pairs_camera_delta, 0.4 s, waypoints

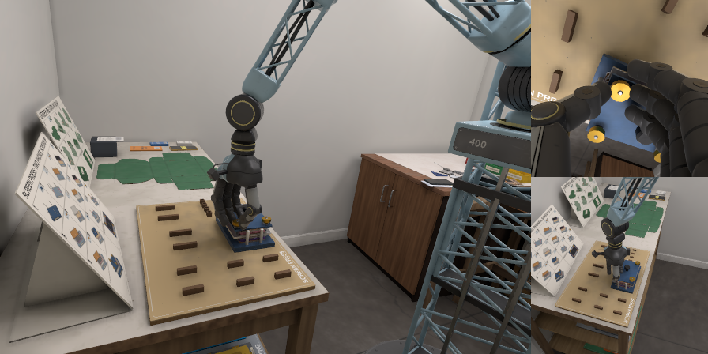R -72 107 841, -9 94 32, -71 -29 65, 20, tips 0 -22 176, 30 17 177, 0 22 178, -30 19 177. Camera 472, 9 -94 -32

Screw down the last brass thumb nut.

position x=+0 y=-1 z=+0 rotation rx=-4.6 ry=+49.0 rz=+17.0 grip=-15 thumb thumb_x=+0 thumb_y=+6 thumb_z=-3 index index_x=+0 index_y=+1 index_z=+0 middle middle_x=+0 middle_y=-6 middle_z=-2 ring ring_x=+0 ring_y=+0 ring_z=+0
